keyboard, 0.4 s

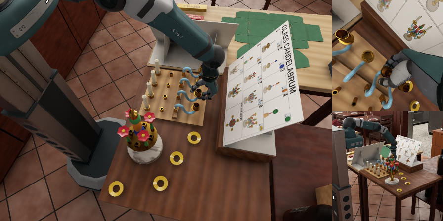R 105 702 509, -59 80 13, 78 60 -17, 32, tips 15 22 125, 24 69 125, 6 69 125. Base. Camera 799, -4 86 52, 100 5 0

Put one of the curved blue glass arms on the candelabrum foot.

> x11 thumb 0 6 0 index 0 -5 0 middle 0 2 0
